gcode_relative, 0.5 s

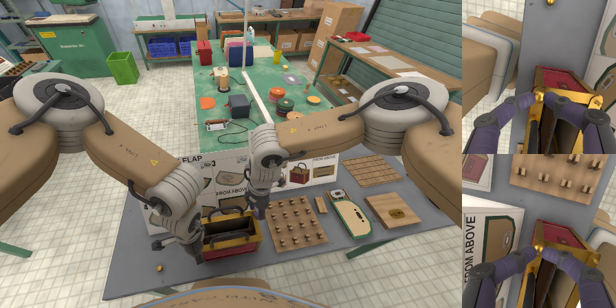R 348 -77 165, 1 0 -100, -93 -37 -1, 4, tips 0 -11 143, 0 10 144. L 235 97 163, 1 0 -100, 93 38 0, 8, tips 0 13 144, 0 -12 145. Base. Head 0 48. Camera 94 0 729, 67 0 -74, 0 -100 0

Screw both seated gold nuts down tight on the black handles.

T1 G91 G1 X0.4 Y-0.3 Z-0.2 A-0.1 B0.2 C-58.5 S0.0
T1 M100 (thumb) 0.0 -18.0 11.6
T1 M100 (index) 0.0 22.7 14.8
T2 G91 G1 X0.0 Y0.0 Z0.0 A-0.2 B0.1 C-58.7 S0.0
T2 M100 (thumb) 0.0 0.3 1.2
